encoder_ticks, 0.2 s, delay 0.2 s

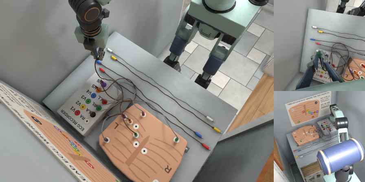R joints 19 39 -2 76 -9 63 -42, 577 -244 188, -1 -16 -99, -44 89 -14, 10. Torso joints 395. Base. Camera 800 171 828, -28 -28 -92, -61 79 -5
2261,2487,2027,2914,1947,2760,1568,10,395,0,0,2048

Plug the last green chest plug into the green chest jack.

2302,2541,2084,2845,2064,2646,1593,0,395,0,0,2048
